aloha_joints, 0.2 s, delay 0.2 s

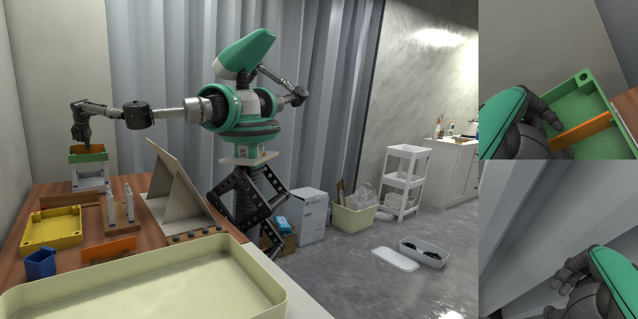R joints 80 120 -33 121 -79 90 -147, 290 -464 462, 1 0 -100, 91 -40 1, 20, tips 15 29 124, 21 65 126, 4 64 125, -12 65 121, -27 67 109. L joints 84 50 -72 53 93 -61 -25, 657 391 196, -3 -1 -100, -92 39 2, 12, tips 15 -28 124, 15 -66 125, 6 -44 69, -10 -41 62, -22 -40 57. Torso joints 273. Base. Camera -577 1099 479, 47 -85 -25, -87 -50 4
[1.466, 0.876, -1.250, 0.930, 1.631, -1.058, -0.429, 0.12, 0.015, -0.028, 0.124, 0.015, -0.066, 0.125, 0.006, -0.044, 0.069, -0.010, -0.041, 0.062, -0.022, -0.040, 0.057, 1.399, 2.097, -0.573, 2.118, -1.374, 1.569, -2.573, 0.21, 0.015, 0.029, 0.124, 0.021, 0.065, 0.126, 0.004, 0.064, 0.125, -0.012, 0.065, 0.121, -0.027, 0.067, 0.109, 0.273, 0.000, 0.000, 0.000]

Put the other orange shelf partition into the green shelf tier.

[1.478, 0.876, -1.248, 0.931, 1.628, -1.072, -0.425, 0.12, 0.015, -0.028, 0.124, 0.015, -0.066, 0.125, 0.006, -0.043, 0.074, -0.010, -0.040, 0.066, -0.021, -0.039, 0.060, 1.400, 2.097, -0.574, 2.118, -1.374, 1.569, -2.574, 0.21, 0.015, 0.029, 0.124, 0.021, 0.065, 0.125, 0.004, 0.064, 0.125, -0.012, 0.065, 0.121, -0.028, 0.066, 0.109, 0.273, 0.000, 0.000, 0.000]
